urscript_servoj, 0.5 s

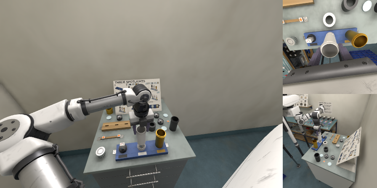R joints -33 106 74 127 -113 -93 -83, 534 -203 1069, 0 0 -100, -25 -97 0, 56. Torso joints 670. Base. Camera 249 -44 1485, 75 -42 -51, -49 -87 0
servoj([-0.5729, 1.8582, 1.2840, 2.2184, -1.9682, -1.6179, -1.4455])
rq_move(126)
set_torso([0.670])
set_base([0.000, 0.000, 0.0000])

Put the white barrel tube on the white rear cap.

servoj([-0.5729, 1.8308, 1.3572, 2.2547, -1.9025, -1.5686, -1.4581])
rq_move(149)
